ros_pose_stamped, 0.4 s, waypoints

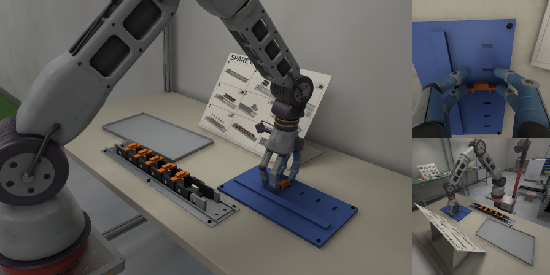R 843 -167 868, -1 0 -100, 100 0 -1, 46, tips 18 -31 146, 18 31 146, -18 35 146, -18 -35 146. Base. Camera 154 -574 1341, 64 64 -42, 71 -70 3
pose: {position: {x: 0.8426, y: -0.1669, z: 0.8677}, orientation: {x: -0.706, y: -0.708, z: 0.001, w: 0.002}}
gripper: {position: 0.0460}
thumb: {thumb_x: 0.0183, thumb_y: -0.0315, thumb_z: 0.1463}
index: {index_x: 0.0184, index_y: 0.0305, index_z: 0.1460}
middle: {middle_x: -0.0184, middle_y: 0.0350, middle_z: 0.1463}
ring: {ring_x: -0.0184, ring_y: -0.0346, ring_z: 0.1465}
base: {forward: 0.0000, left: 0.0000, turn_left: 0.000}

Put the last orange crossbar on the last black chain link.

pose: {position: {x: 0.8363, y: -0.1632, z: 0.8940}, orientation: {x: -0.706, y: -0.708, z: -0.010, w: 0.013}}
gripper: {position: 0.0509}
thumb: {thumb_x: 0.0183, thumb_y: -0.0334, thumb_z: 0.1466}
index: {index_x: 0.0184, index_y: 0.0340, index_z: 0.1464}
middle: {middle_x: -0.0184, middle_y: 0.0323, middle_z: 0.1469}
ring: {ring_x: -0.0184, ring_y: -0.0334, ring_z: 0.1464}
base: {forward: 0.0000, left: 0.0002, turn_left: 0.000}
